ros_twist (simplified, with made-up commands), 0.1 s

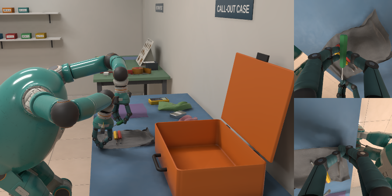R 329 -223 824, -14 20 -97, -99 0 14, 0, tips 0 -3 145, 12 -4 144, -12 4 147. L 437 -66 875, 0 -1 -100, 76 -65 1, 14, tips 0 16 145, 12 -15 146, -12 -14 147. Base. Camera 346 -1591 1419, 13 95 -27, 99 -14 -1

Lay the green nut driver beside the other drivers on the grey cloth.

right_twist: {linear: {x: 0.000, y: 0.000, z: 0.000}, angular: {x: 0.00, y: 0.00, z: 0.00}}
right_gripper: {position: 0.000}
right_thumb: {thumb_x: 0.000, thumb_y: 0.000, thumb_z: 0.000}
right_index: {index_x: 0.000, index_y: 0.000, index_z: 0.000}
right_middle: {middle_x: 0.000, middle_y: 0.000, middle_z: 0.000}
left_twist: {linear: {x: -0.022, y: -0.024, z: -0.008}, angular: {x: 0.00, y: 0.00, z: 0.61}}
left_gripper: {position: 0.000}
left_thumb: {thumb_x: 0.000, thumb_y: 0.000, thumb_z: 0.000}
left_index: {index_x: 0.000, index_y: 0.000, index_z: 0.000}
left_middle: {middle_x: 0.000, middle_y: 0.000, middle_z: 0.000}
cmd_vel: {linear: {x: 0.000, y: 0.000}, angular: {z: 0.00}}
